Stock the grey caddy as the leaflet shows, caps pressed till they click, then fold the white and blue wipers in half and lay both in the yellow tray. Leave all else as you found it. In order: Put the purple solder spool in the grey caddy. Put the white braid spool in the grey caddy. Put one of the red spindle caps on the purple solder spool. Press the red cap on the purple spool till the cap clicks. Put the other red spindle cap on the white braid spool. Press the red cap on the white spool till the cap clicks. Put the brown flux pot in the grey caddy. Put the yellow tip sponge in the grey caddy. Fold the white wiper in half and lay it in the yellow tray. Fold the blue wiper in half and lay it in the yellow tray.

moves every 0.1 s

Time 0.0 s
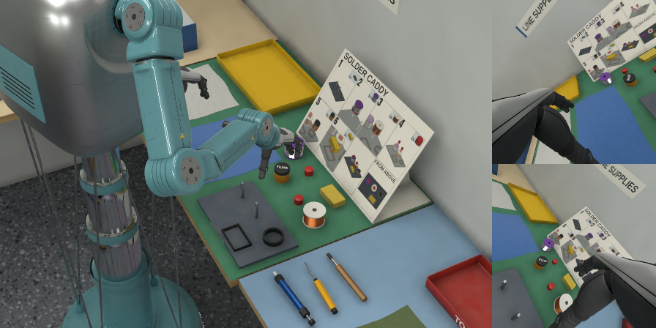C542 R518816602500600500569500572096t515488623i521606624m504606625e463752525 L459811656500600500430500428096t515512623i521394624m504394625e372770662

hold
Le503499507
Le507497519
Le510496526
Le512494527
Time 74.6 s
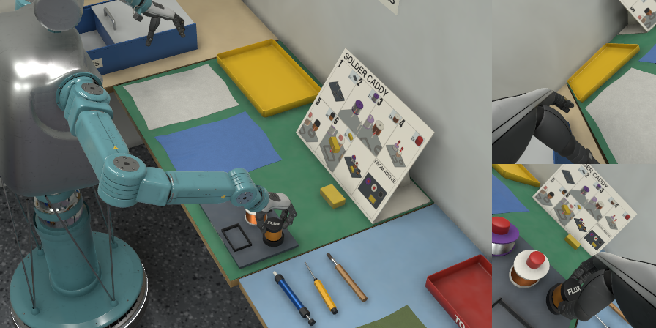C542 R515852582499600500588501547038t516519624i521572626m504572625e431779548 L433829766500600500412500453096t515512623i521394624m504394625e353792798

R500513500
R500508500i500492498
Rt500513498i500491498
Rt500515497i500490498m500495498
Rt501516497
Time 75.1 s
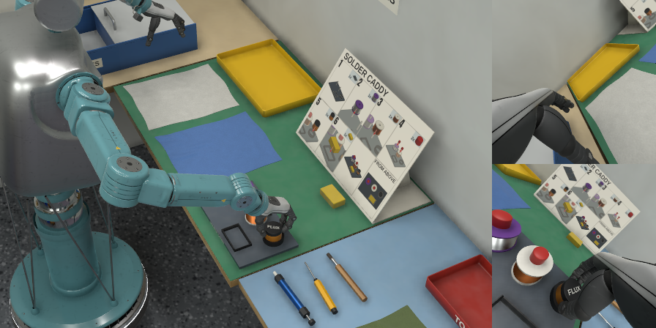C542 R515855582499600500588500547038t515519624i521572625m504572625e432780548 L433829766500600500412500453096t515512623i521394624m504394625e353792798

Rt501512498i499492499m500496499
Rt500504500i500498500m500499500
Rt500499500i500501500m500501500
Rt500499500i500501500m500501500
Rt500498500i500502500m500502500
Rt500498500i500502500m500503500
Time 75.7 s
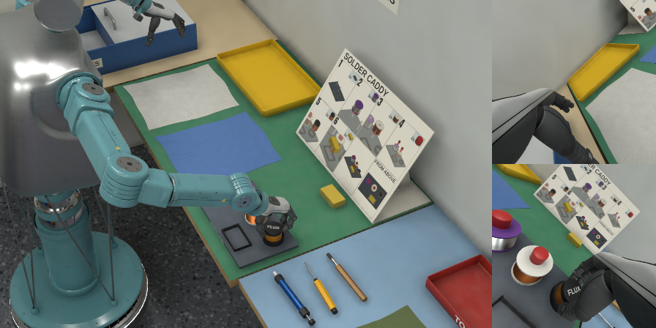C542 R515855582499600500588500547042t515517624i521574626m504574625e432780548 L433829766500600500412500453096t515512623i521394624m504394625e353792798

Rt500495500i500506500m500506500
Rt500497500
Rt500499500
hold
R500498500t500499500i500502500m500502500
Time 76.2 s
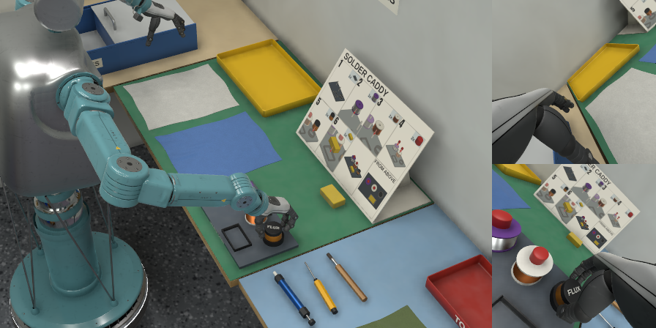C542 R515855582499600500588500547051t515514624i522580626m504580625e432780548 L433829766500600500412500453096t515512623i521394624m504394625e353792798

R501488501t500497500i500503500m500503500
R504478504t500498500i500501500m500501500
R515480514
R526488524
R534497532
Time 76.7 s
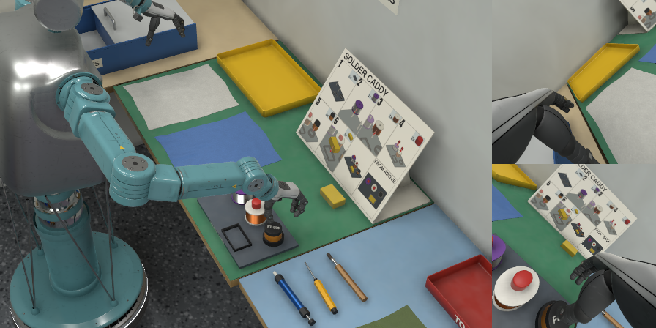C542 R523847590499600500588501547054t515512625i522581626m504581625e436781550 L433829766500600500412500453096t515512623i521394624m504394625e352792798

R537502535
R537505536
R537505536
R537505536500499499500
R537505535e535511539
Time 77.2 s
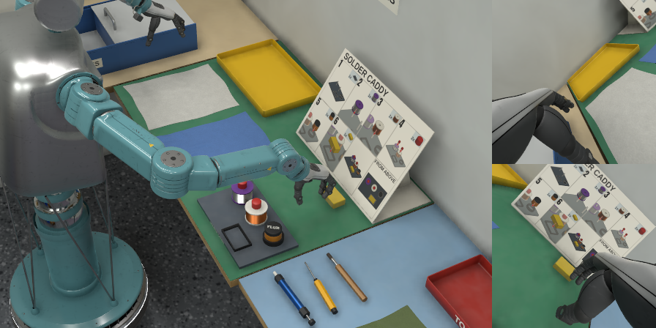C542 R541849607499600500588501547054t515512625i522581626m504581625e455790566 L433829766500600500412500453096t515512623i521394624m504394625e353792798

R536505533
R532505530
R525506524
R518506517
R509503509
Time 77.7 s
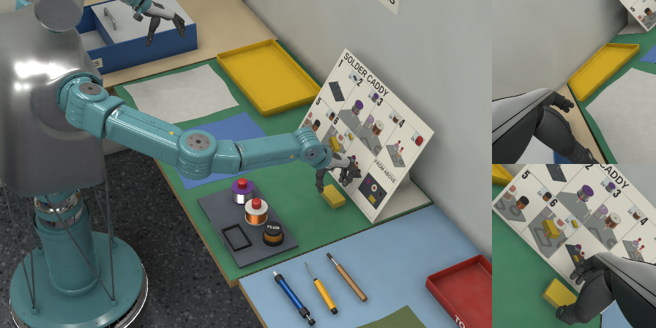C542 R556853622499600500588501548054t515512625i522581626m504581625e468795586 L433829766500600500412500453096t515512623i521394624m504394625e353793798

R503501503
hold
hold
R500509499
R501517498
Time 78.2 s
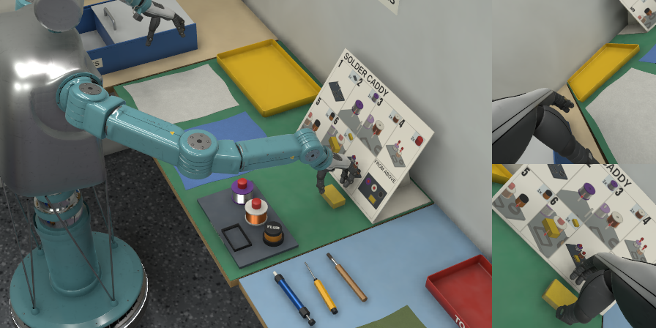C542 R557855622500600500588500548054t515512625i522581626m504581625e469795587 L433829766500600500412500453096t515512623i521394624m504394625e353793798

R501520499
R501516500
R500510499
hold
hold
Rt500503500i500497500m500497500
